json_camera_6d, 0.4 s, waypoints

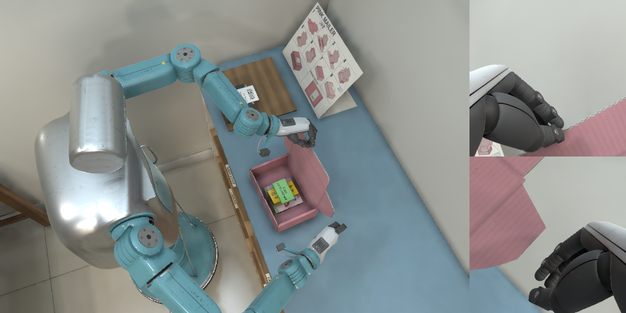R 321 236 1220, 56 -9 82, 53 -73 -44, 10, tips 15 34 124, 21 59 126, 4 59 125. L 230 -41 1176, 54 50 68, -81 53 25, 0, tips 15 -40 125, 22 -52 126, 4 -51 126. Base. Camera 1354, -4 -44 -90
{"right": {"position": [0.321, 0.236, 1.220], "rotation": [-0.635, -0.682, 0.363, 0.530, -0.726, -0.438], "gripper": 0.010, "thumb": [0.015, 0.034, 0.124], "index": [0.021, 0.059, 0.126], "middle": [0.004, 0.059, 0.125]}, "left": {"position": [0.230, -0.041, 1.176], "rotation": [0.229, 0.687, -0.690, -0.812, 0.525, 0.254], "gripper": 0.000, "thumb": [0.015, -0.040, 0.125], "index": [0.022, -0.052, 0.126], "middle": [0.004, -0.051, 0.126]}, "base": [0.000, 0.000, 0.000]}

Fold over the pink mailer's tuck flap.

{"right": {"position": [0.321, 0.236, 1.220], "rotation": [-0.635, -0.682, 0.362, 0.530, -0.726, -0.438], "gripper": 0.010, "thumb": [0.015, 0.034, 0.125], "index": [0.021, 0.060, 0.126], "middle": [0.004, 0.060, 0.125]}, "left": {"position": [0.226, -0.039, 1.177], "rotation": [0.229, 0.687, -0.690, -0.812, 0.525, 0.254], "gripper": 0.000, "thumb": [0.016, -0.047, 0.122], "index": [0.021, -0.047, 0.124], "middle": [0.004, -0.046, 0.124]}, "base": [0.000, 0.000, 0.000]}
